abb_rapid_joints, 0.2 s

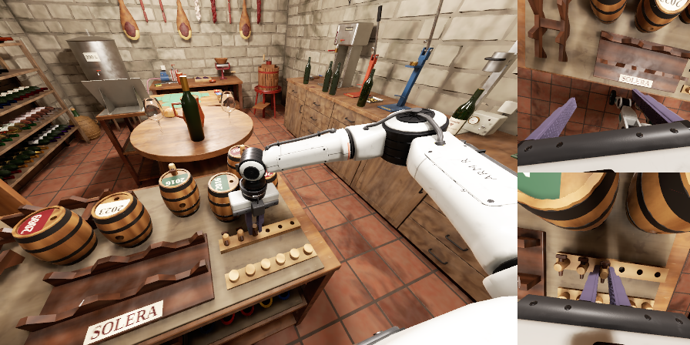R joints 93 29 -109 97 91 -73 67, 460 -121 67, 0 0 -100, 0 -100 0, 19. L joints 128 86 -104 122 106 -109 58, 320 390 270, 0 0 -100, 34 -94 0, 128. Torso joints 400. Base. Head -19 39. Camera 151 -28 560, 74 -25 -63, -33 -94 0
T_ROB_R: MoveAbsJ [93.5,29.4,-108.8,97.0,91.0,-72.8,67.0], vmax, fine, tool0;
T_ROB_R: g_MoveTo 19.5;
T_ROB_L: MoveAbsJ [128.0,85.7,-103.8,121.6,105.6,-108.9,58.3], vmax, fine, tool0;
T_ROB_L: g_MoveTo 128.0;
Set_torso [399.9];
Set_base [0.0,0.0,0.0];
Set_head [-19.1,38.8];

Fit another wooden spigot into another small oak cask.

T_ROB_R: MoveAbsJ [97.3,29.6,-107.7,97.1,94.7,-75.4,61.9], vmax, fine, tool0;
T_ROB_R: g_MoveTo 0.5;
Set_base [0.0,0.1,0.0];
